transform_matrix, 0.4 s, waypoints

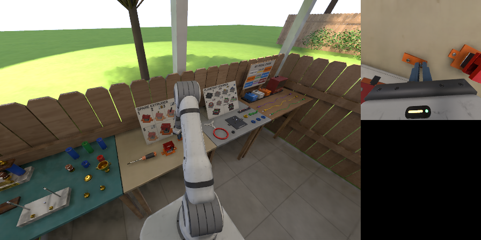R 577 -194 27, -1 1 -100, -47 88 1, 8. Base. Camera -1 110 768, 67 -36 -65, -47 -88 0
matrix: -0.883 -0.469 -0.008 0.577 -0.469 0.883 0.006 -0.194 0.004 0.010 -1.000 0.027; gripper: 0.008
base: 0.000 0.000 0.000

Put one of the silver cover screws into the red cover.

matrix: -0.624 -0.781 -0.008 0.573 -0.781 0.624 0.003 -0.140 0.003 0.008 -1.000 0.087; gripper: 0.000
